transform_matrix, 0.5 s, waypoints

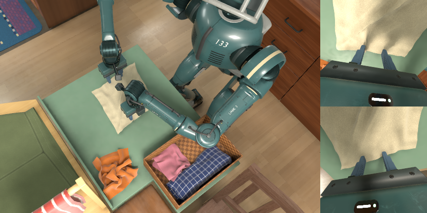R 436 -201 22, 0 0 -100, 100 -4 0, 48. L 462 -2 23, 0 0 -100, -100 3 0, 48. Base. Camera 734 437 1212, -28 -31 -91, -79 61 4
right matrix: 0.044 0.999 -0.004 0.436 0.999 -0.044 0.003 -0.201 0.003 -0.004 -1.000 0.022; gripper: 0.048
left matrix: -0.028 -1.000 -0.003 0.462 -1.000 0.028 0.000 -0.002 0.000 0.003 -1.000 0.023; gripper: 0.048
base: 0.000 0.000 0.000

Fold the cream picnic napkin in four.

right matrix: 0.043 0.999 -0.005 0.436 0.999 -0.043 0.004 -0.201 0.004 -0.005 -1.000 0.012
left matrix: -0.028 -1.000 -0.003 0.462 -1.000 0.028 -0.001 -0.001 0.001 0.003 -1.000 0.012
